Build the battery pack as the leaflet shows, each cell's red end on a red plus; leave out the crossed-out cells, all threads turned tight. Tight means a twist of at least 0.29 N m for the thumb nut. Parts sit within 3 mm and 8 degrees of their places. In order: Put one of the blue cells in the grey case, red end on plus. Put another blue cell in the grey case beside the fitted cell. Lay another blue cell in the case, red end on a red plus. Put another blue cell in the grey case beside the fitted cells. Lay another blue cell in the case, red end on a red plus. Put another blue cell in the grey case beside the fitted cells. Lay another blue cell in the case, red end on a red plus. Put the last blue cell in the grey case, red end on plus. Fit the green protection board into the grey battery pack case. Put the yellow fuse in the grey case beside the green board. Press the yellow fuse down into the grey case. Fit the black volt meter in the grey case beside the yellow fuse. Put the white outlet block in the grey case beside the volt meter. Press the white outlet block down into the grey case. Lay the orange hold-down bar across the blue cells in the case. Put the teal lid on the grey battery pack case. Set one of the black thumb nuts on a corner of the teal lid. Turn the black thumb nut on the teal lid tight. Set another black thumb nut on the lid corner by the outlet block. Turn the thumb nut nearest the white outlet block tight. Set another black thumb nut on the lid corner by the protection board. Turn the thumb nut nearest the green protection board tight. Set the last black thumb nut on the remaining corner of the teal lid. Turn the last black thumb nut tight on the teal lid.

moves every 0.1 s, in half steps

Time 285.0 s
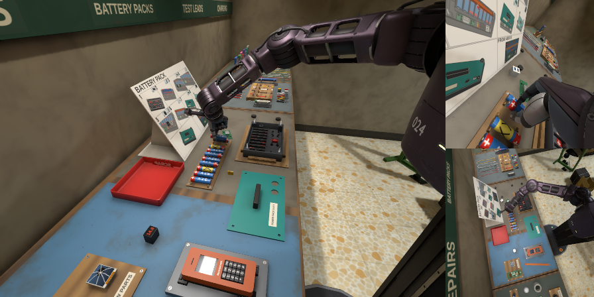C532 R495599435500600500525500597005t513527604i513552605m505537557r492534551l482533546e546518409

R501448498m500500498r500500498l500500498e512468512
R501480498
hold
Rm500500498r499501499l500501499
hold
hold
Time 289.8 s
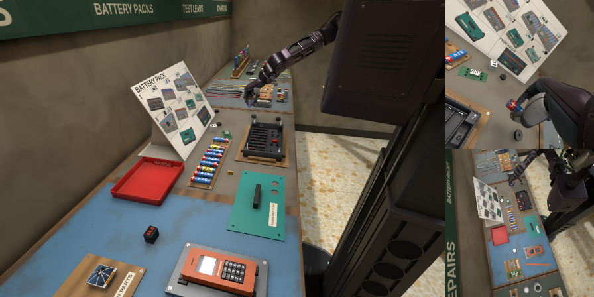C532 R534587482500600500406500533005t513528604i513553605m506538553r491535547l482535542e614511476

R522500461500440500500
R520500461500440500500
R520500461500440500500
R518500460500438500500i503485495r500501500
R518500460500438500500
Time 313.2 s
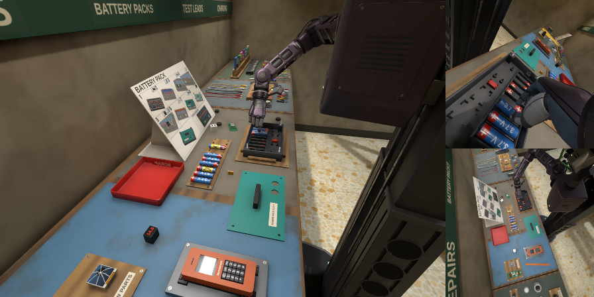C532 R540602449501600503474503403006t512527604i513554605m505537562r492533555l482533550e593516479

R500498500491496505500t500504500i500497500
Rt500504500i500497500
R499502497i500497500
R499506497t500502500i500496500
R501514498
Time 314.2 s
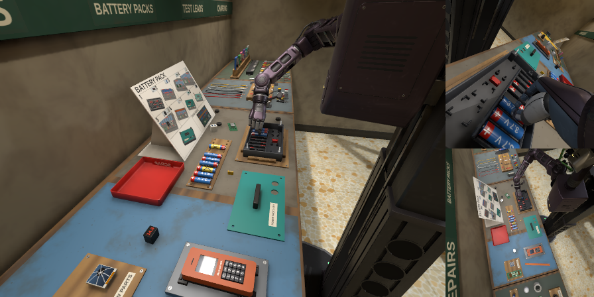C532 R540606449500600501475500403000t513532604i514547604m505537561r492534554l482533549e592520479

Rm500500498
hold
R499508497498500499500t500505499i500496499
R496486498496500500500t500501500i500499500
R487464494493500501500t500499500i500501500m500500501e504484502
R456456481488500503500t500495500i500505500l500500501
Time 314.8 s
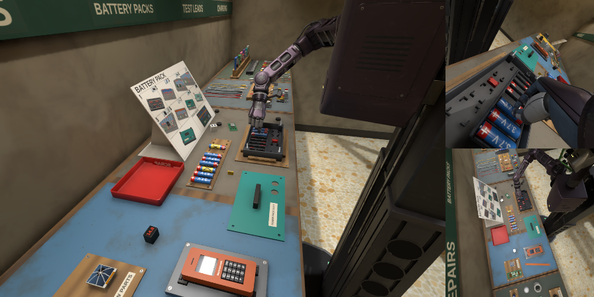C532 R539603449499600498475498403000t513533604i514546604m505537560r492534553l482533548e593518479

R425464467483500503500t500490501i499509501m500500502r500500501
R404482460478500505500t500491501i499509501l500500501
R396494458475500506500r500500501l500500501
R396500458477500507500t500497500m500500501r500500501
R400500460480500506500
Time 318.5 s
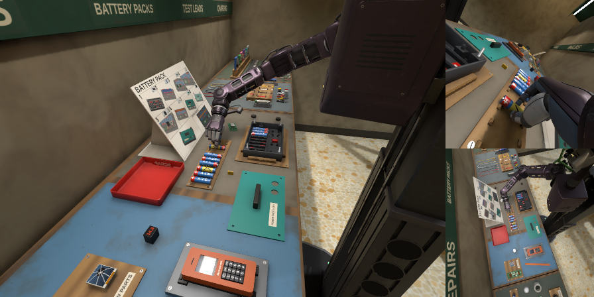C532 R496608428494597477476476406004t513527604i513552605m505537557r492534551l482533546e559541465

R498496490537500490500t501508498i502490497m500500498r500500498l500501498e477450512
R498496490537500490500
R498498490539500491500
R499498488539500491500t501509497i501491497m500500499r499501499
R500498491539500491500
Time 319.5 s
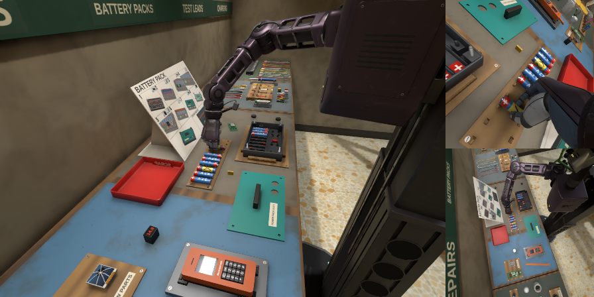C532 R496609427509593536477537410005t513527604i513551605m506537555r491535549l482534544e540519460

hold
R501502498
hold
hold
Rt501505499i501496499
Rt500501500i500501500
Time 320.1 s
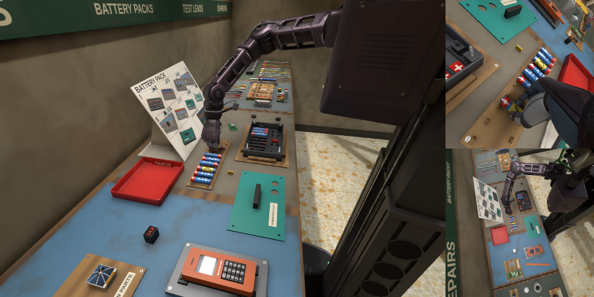C532 R496609427509593535477536410005t513526604i513551605m506537555r491535549l482534544e540519459

Rt500498500i500502500
Rt500496500i500504500
hold
hold
Ri499503501
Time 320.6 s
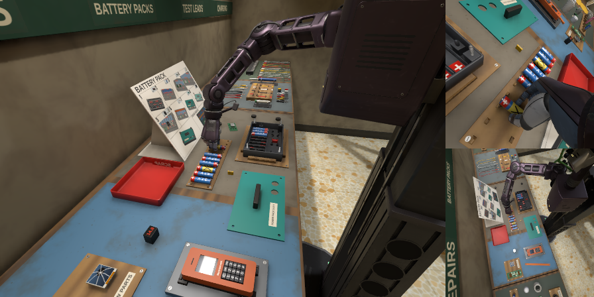C532 R496609427509593535477536410010t513522604i514553604m506537554r491535549l482534544e540519459

Ri499504501
R502498496
R500494496502500501500i499505501
R499488493
R498482490i500503500
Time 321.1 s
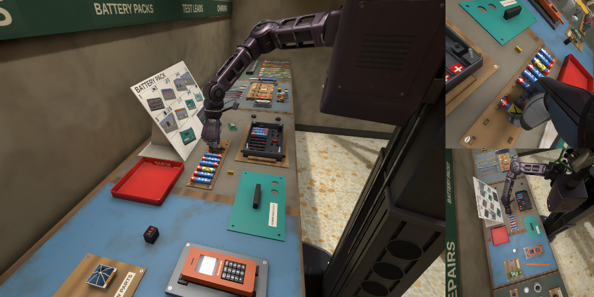C532 R496608426509593536477537410012t513522604i512557606m506537554r491535549l482534544e540518459

R499474488i500500499m500500503r500499502l500500501
R498468486t500499500m500500505r500499504l500500503
R499474488i500500501m500499506
R499486493i500500501r500500503l500500502
Rl500500501
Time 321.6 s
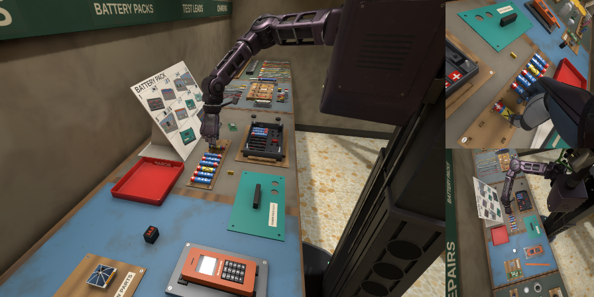C532 R495602424508593536477537410013t513521604i513558606m506536561r491534553l481534547e539514460

Rm500500502r500500502l500500501
R501500498t500499500l500500501
Rr500500502
hold
R503500497
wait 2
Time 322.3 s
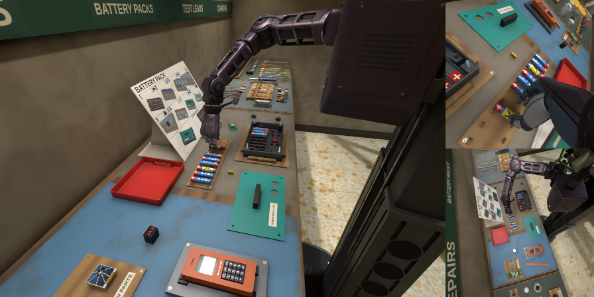C532 R496602424509593536477537410014t513521604i513558606m506536562r491534555l481534548e539514460

hold
R497480483490500502500i500498499l501498502
R490464463479500504500t501504499i501493498m500501500r500500499l501499501
R485472436465500509500t500502500i500498500r501500500l501499501
R481496419456502511500t500503500i500497500e507546499
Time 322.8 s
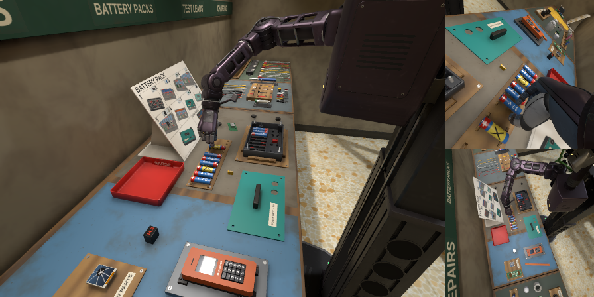C532 R493598414505598519476519405010t513523604i513554605m506537562r492534555l482533550e541516461

R485522434460502511500t501507498i501493498m500500498r500500498l500500498
R489538460470500509500t500498500i500501500m499500500r499500500l500500501
R497530483483500503500t499498501i499504501l500500501
Rm500500501r500500501
Rt500499501
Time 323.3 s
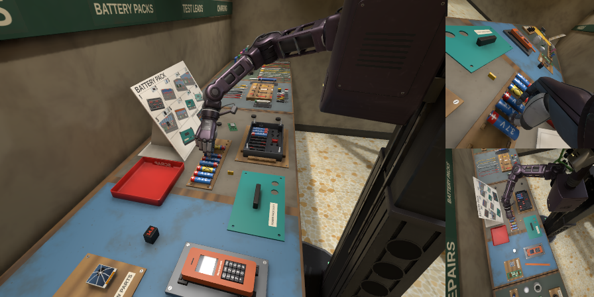C532 R491603407501600500475500403010t512523604i513555605m505537562r492534555l482533550e543528460

R502500496i500501500
R502502496
R502508496
R500516496
R500522496
R501522498501500503500
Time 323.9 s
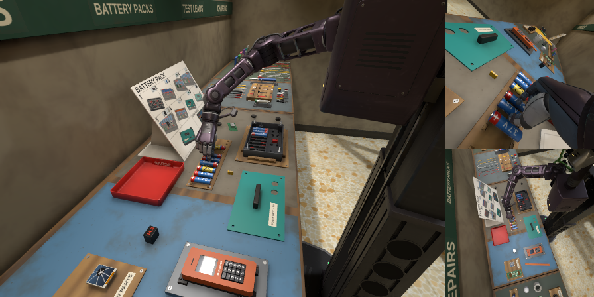C532 R491606406501600500475500403011t513523605i513555605m505537562r492534555l482533550e543530459

R501520498
R501516498
hold
Ri499504501
Ri499505501
Ri499506501
Rt500503499i500502500
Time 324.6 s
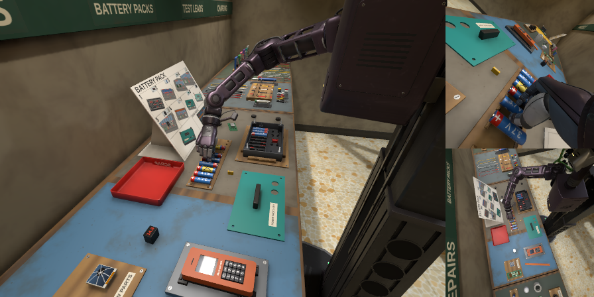C532 R491609407499600500475500403008t513523605i513552605m505537562r492534555l482533550e544532459

Rt501510497i501494498m500500499r500500499l500500499
Rt501516495i502487496m500500497r500500497l501500498
Rt501517495i502485495
R502498496i502486495m500500497l501500498
R503474499m500500497r500500498l500500498
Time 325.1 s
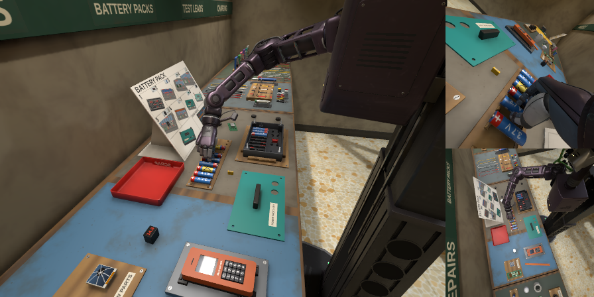C532 R491609406499600500475500403005t513526604i513551604m506537559r492534553l483533548e544532458

R509448504501500498500r500500498l500500498
R533442524503500499500m500500497r500500498l500500498e525450537
R563454545e553448554
R582474561503500499500m500500498r500500498l500501498
R593490567503500497500m500500498r500500498
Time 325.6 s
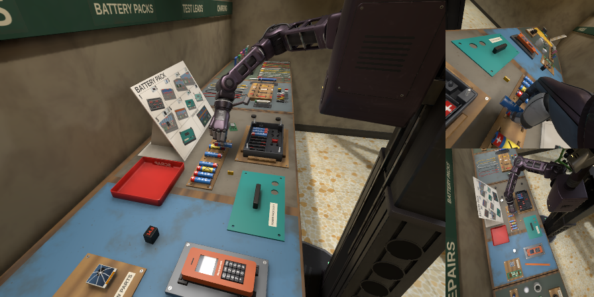C532 R504598417500600502475502403005t512526604i513551604m506537555r492534550l482534545e554522469

R594498568503500497500
R594500568503500497500
R593500567503498497500t502516495m500501499r500501499l500501499e598484530
R591500567504498500500e595480523
R582502561504500500500e594486515
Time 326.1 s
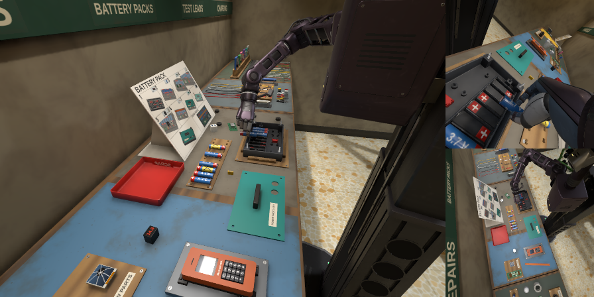C532 R528598435500600505475505403005t513526604i513551604m506538553r492535548l482535543e579518478

R571508551e582498508
R554520537503500497500r499501499e551500503
R533528524e524506500
R515522511
hold
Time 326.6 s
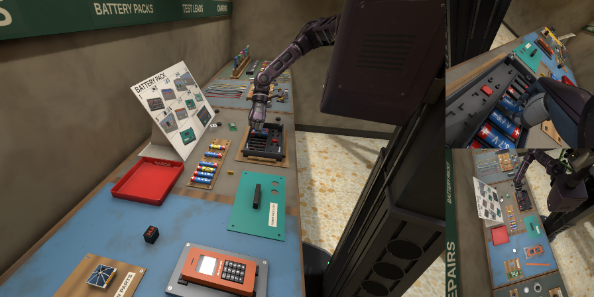C532 R539603443501600507475507403005t513526604i513551604m506538553r491535547l482535543e591518479

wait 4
R498498499
hold
hold
hold
R499502497500500496500
R497506497499498493500
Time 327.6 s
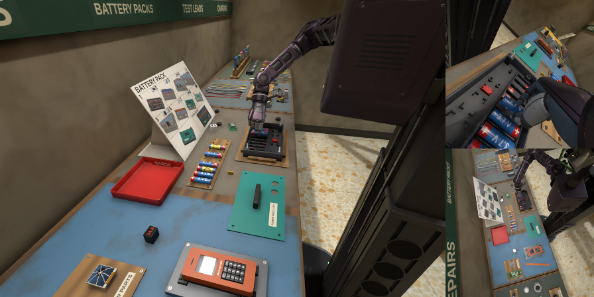C532 R539603443503600507475507403005t513526604i513551604m506538553r491535547l482535543e591518479

R497510497498498495500
R499510497
R501508498
R501506498
hold
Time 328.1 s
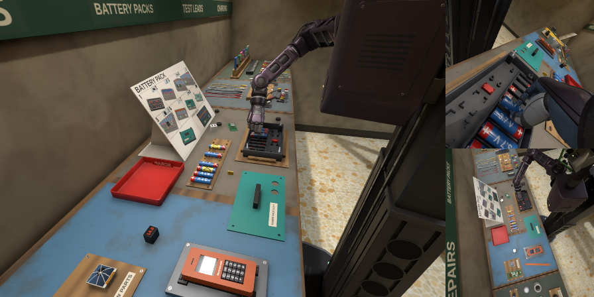C532 R538605443505600506476507403005t513526604i513551604m506538553r491535547l482535543e589520479

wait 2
Rt501508498i501493498
R501496498t500499500i500499500
R501492498t500498500i500502500
R499486497
R499480497
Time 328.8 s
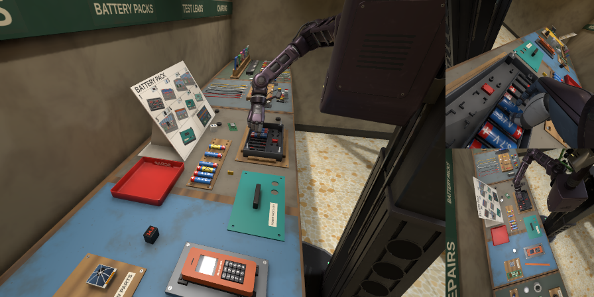C532 R538604443505600506476507403008t512524604i513553605m506538553r491535547l482535543e589519479

R501478498t500499500i500501500m500500502r500499502l500499502
R501486498i500502500m500499505r500499505l500499503
Rt500499500m500499503l500499502
Rt500499500i499502501m500499505l501498503
Rm499500504r500500502l501499503
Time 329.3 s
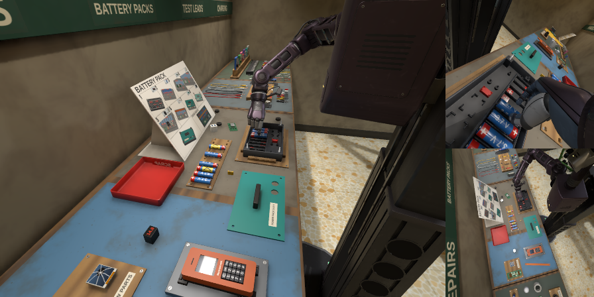C532 R539601443505600506476507403010t512523604i513555605m506537557r491534552l482533546e590518479

Rt500505500i500497500m499500505r500499504l501500504
R500500500493502506500t500505500i500494500
R501500503489502510500m500500502r500500502
R501500503490502507500t500504500i500495500
R500502500i500496500
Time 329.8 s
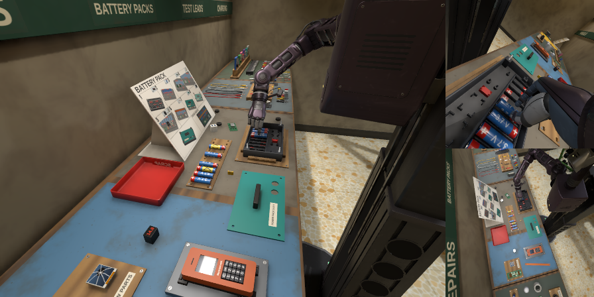C532 R539601443500600500475500403002t512528604i513550606m505537562r491534556l482533550e593519479

R499504497t500503500
R500506496t501506498i502492497m500500499r500500499l500500499
R499512497t500501500i500499500m501500500r501500500l500499500
R501520498t500507498i501492497m500500499r500500499l500500499
R501524498t501514494i502485493m500500497r500500497l500500498
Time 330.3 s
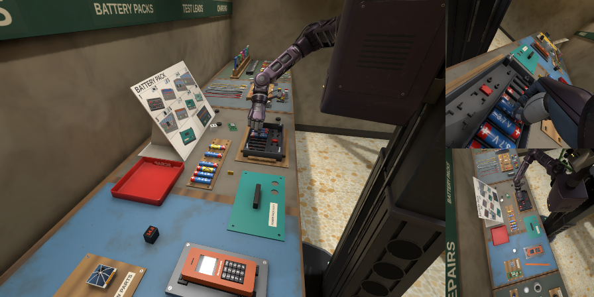C532 R538604443500600500475500403000t513533604i514544605m506537562r492534555l482533550e592520479

R501526498t501508497i502491496
R501520498t501504499i500496499m500500497l501500498
Rr500501498l500501498
R500516500500500500500
R499516502i500496498
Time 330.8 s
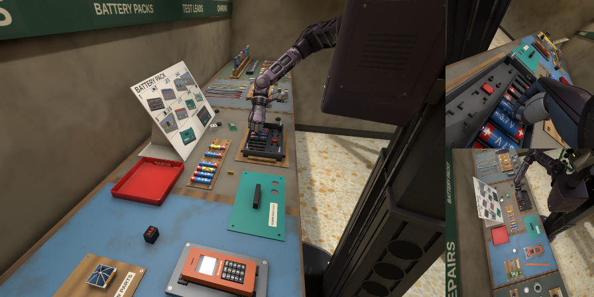C532 R539606443500600500475500403000t512533603i514543605m505537558r492534551l482534546e592521479

hold
R497510501t501504499
R493486497t501501499i500499499m500500501r500500501l501500501
R481462489t500495501i499506501m500500502r500499502l500500501e494476504
R449456466t500490501i499512501m500499503r500498503l500500501
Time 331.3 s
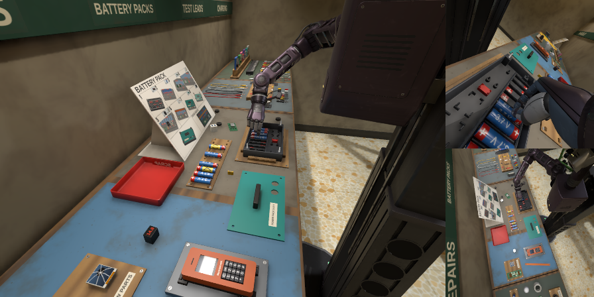C532 R537602442500600500475500403000t513532603i514545604m505537559r492534552l482534547e591520479

R419468446i499511501m500499503r500499503l500500501
R398486433m500500502l500500501
R392496432l500500501
R393500431t500499500l500500501e387510468
R397500432l501499502e392510458
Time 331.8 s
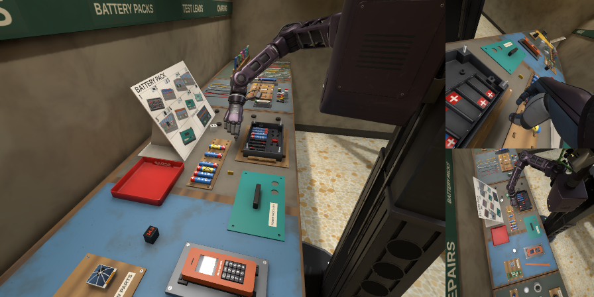C532 R515598429501600500475500403009t513524604i513555605m505536562r492533555l482534548e566521475

R406500436e406510456
R418506444e422518454
R441520461501498503500e443522461
R462530472e464528469
R484524486
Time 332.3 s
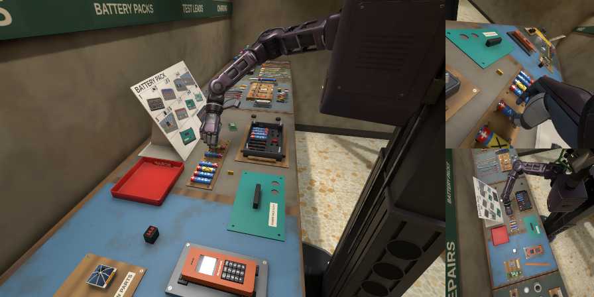C532 R493602415500600500476500403010t513523604i513556605m505536562r492533555l482533550e547526464

R495508496
R501500498
hold
R501500498
R501510498500502500500
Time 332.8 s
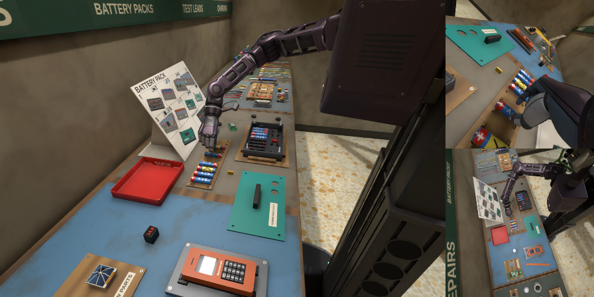C532 R493603414500600500476500403010t513523604i513556605m505536562r492533555l482533550e547527463

R500520500
R500524500500502500500
R501522498
R501518498
R502514496
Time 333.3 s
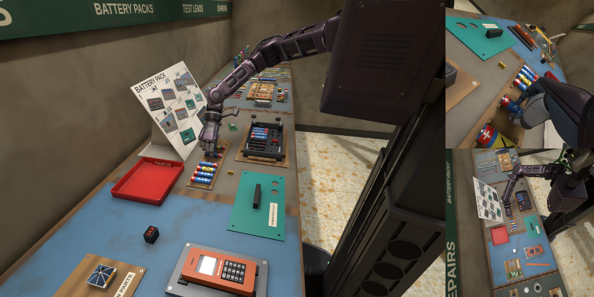C532 R493609415500600500475500403010t513523604i513556605m505536562r492533555l482533550e547531462

hold
hold
R501500498
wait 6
Rt500505500i500496500
hold
Ri500496500
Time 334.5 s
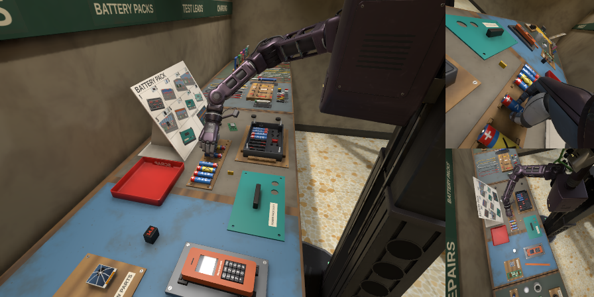C532 R493610415500600500475500403007t513526605i513554605m505536562r492533555l482533550e547531462

Ri500497499
Rt501509497i501491497m500500498r500501499l500500499
Rt502516494i503485494m500500497r500500497l500500498
R503484499t502518494i503484494
R504454500i503484494m500500497l500500498e502464514
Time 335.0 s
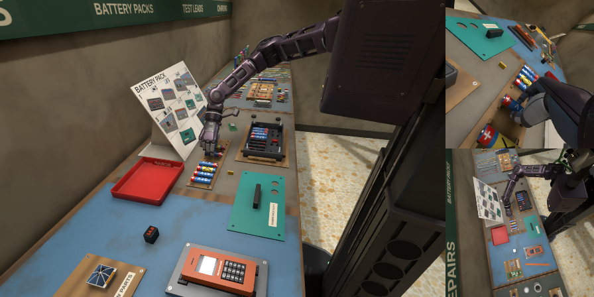C532 R493608415500600500475500403004t513527604i514552605m505536559r492533553l482533548e547531462

R525438509503500499500r500500498l501500498
R558446526m500500497r500500498
R589464542503500497500r500500498l500500498
R604484551505500498500e587470550
R606496552m500500498r500500498l500500498e592474543
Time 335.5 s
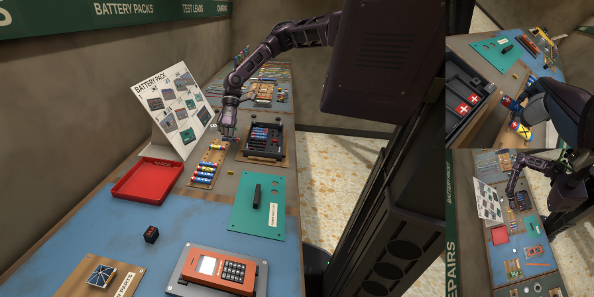C532 R512598424500600503474503403004t513527604i515552605m505537556r492533550l482533545e561519473

R606500552503500497500
R603500550503498497500
R595502547505498498500t503517494m500501498r500501499l500501499
R576514536
R551526523503500499500
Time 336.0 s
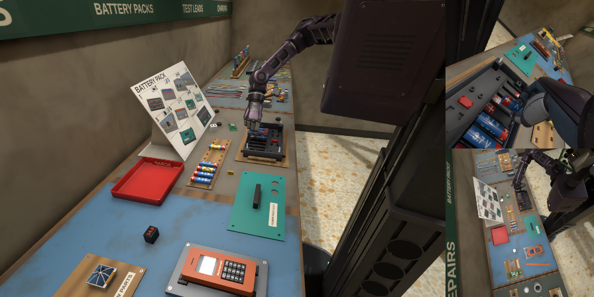C532 R535600436501600506475506403005t513527604i515552605m505537553r492534548l482534544e585517479

R527528512
R511516505r499501499l500501499
R503504499501500498500
hold
R499498497
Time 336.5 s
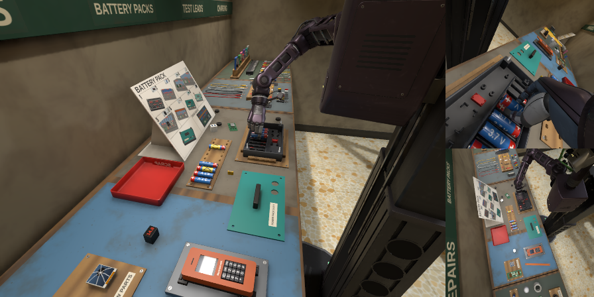C532 R538603437502600507475507403005t513527604i515552605m505538553r491535547l482535543e588518479

R498498499501504503500t503517494i501484494r500501499
R496500498502512505500
R498504499502514505500
R500510500
R500512500
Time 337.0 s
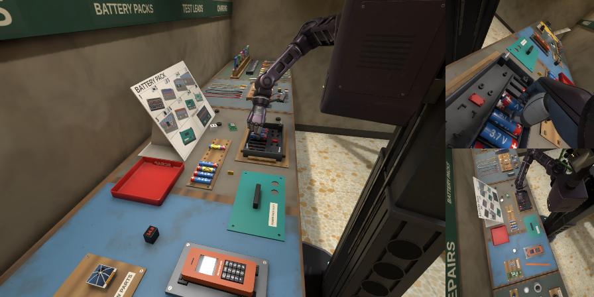C532 R537604438500600508468507406005t514527604i514552605m506538553r491536547l482535543e589518479

R499512497
R499510497
R499508497
hold
R501502498
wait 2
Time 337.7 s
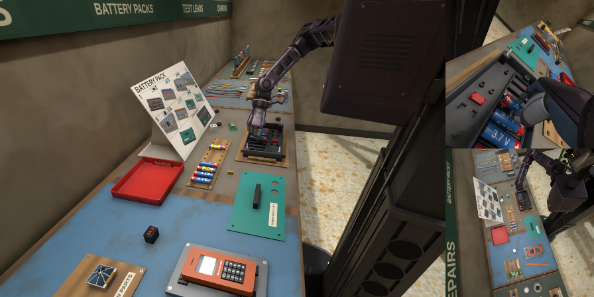C532 R537606437500600508468507406005t514528604i514553605m506538553r491536547l482535543e588520479

R500500500t501508498i501492498
R500498500t500499500i500499500
R500492500t500498500i500502500
R501486498t500497500i500502500
R499480497
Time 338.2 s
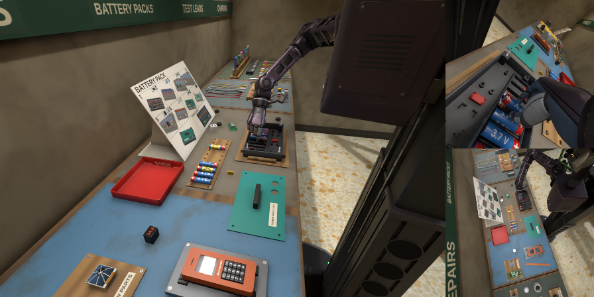C532 R537605438500600508468507406008t514526604i513555605m506538553r491536547l482535543e589519479

R499478497t500498500
R499484497t500498500m500499504r500498502l500499501
Rt499498500m500500505r500499505l500498505
Ri499500500m500500506r500499504l500499503
Rm500500502r500500503l501498503
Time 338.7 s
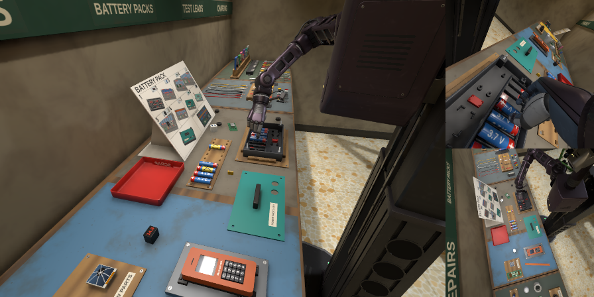C532 R537602438500600508468507406011t513523604i513556606m506537558r492534551l481533546e590518479

R501500498t499505500i500495500m500500505r500500505l501499504
R501498498492492499500i500494500
R501496498486484498500i501494500
R501498498487488499500t500504500i500495500
Rt500504500
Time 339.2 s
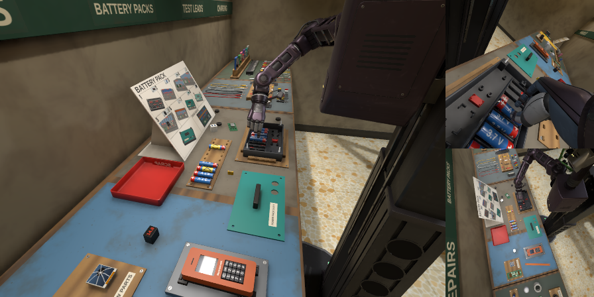C532 R537602437500600501475501403002t512528604i513549606m506537563r492534555l482532550e590519479

R501502498t500501500
R502506496t501507498i502491497m500500499r500500499l500501499
R500512496t500501500i500499500m500499500r500499500l500501500
R499520497r500499500
R498524499l500500501
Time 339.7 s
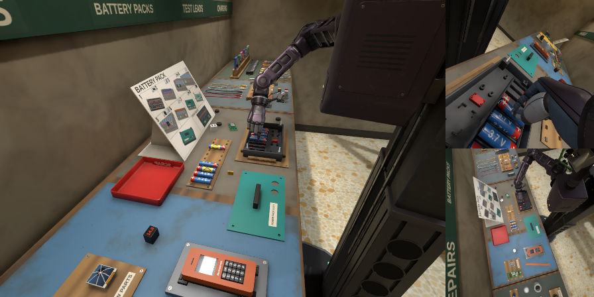C532 R537604437500600500475500403000t513532604i514546605m506536563r492533555l482533550e589520479

R500524500
R501522498i500501500r500501500
Ri500502500
hold
hold
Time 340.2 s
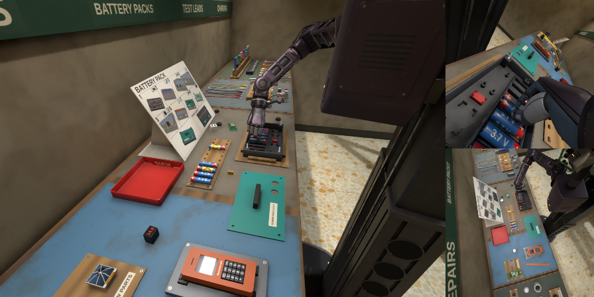C532 R537606437500600500475500403000t512531604i514547605m506536563r492534555l482533550e588522479

R497486497t501493501i499509500
R487462490t501490501i499511499
R459456469t500490500i499508499
R432466446500498500500t500496500i500502500
R413482431e399498486
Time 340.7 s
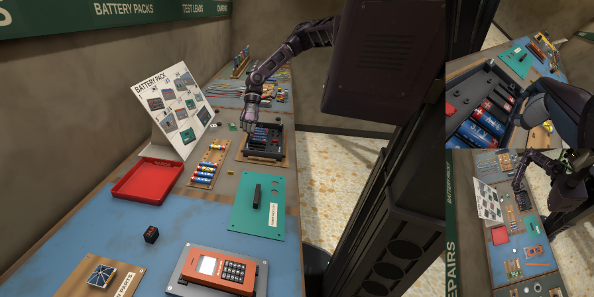C532 R527599430500600500476500403012t513522605i513557605m506536563r492534555l482533550e582520479

R409494429t500501500
R409500429
R410500427
R412500428e403512452
R411498430e409506449
